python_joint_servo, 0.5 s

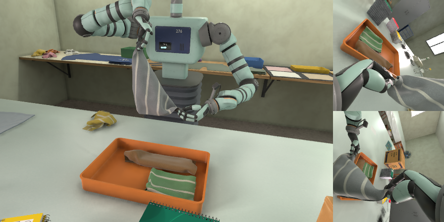R joints 85 44 -50 120 92 -111 59, 469 -41 388, 40 -29 -87, 59 81 0, 0, tips 9 40 101, 17 36 103, 7 46 105. L joints 11 37 -19 103 101 -43 71, 462 128 154, 2 -100 2, -85 -1 53, 0, tips 12 -38 102, 18 -42 105, 8 -46 105. Torso joints 279. Base. Camera 1253 263 470, -90 -22 -37, -25 97 3
right.servo_j([1.482, 0.769, -0.871, 2.090, 1.598, -1.933, 1.023])
right.gripper.move(0.000)
right.move_thumb(0.009, 0.040, 0.101)
right.move_index(0.017, 0.036, 0.103)
right.move_middle(0.007, 0.046, 0.105)
left.servo_j([0.191, 0.645, -0.326, 1.794, 1.767, -0.751, 1.246])
left.gripper.move(0.000)
left.move_thumb(0.012, -0.038, 0.102)
left.move_index(0.018, -0.042, 0.105)
left.move_middle(0.008, -0.046, 0.105)
torso.move(0.279)
base.move(0.000, 0.000, 0.000)

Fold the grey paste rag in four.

right.servo_j([1.439, 0.849, -0.852, 2.099, 1.679, -1.906, 1.128])
right.move_thumb(0.018, 0.066, 0.085)
right.move_index(0.015, 0.020, 0.092)
right.move_middle(0.004, 0.033, 0.098)
left.servo_j([0.180, 0.728, -0.273, 1.899, 1.749, -0.777, 1.149])
left.move_thumb(0.018, -0.066, 0.084)
left.move_index(0.016, -0.022, 0.092)
left.move_middle(0.005, -0.034, 0.099)
